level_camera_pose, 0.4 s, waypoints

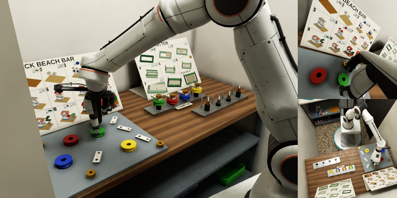R -209 454 775, -1 100 0, -20 0 98, 63, tips 21 24 176, 33 108 178, 9 109 178, -14 57 94, -30 55 85. Base. Camera 1330, 0 41 91, 100 1 0
R448614444499600500480500598063t500500500i500500500m500500500r500500500l500500500 B500500500

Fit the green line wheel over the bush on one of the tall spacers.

R448614444499600500480500598064t499500500l501500500
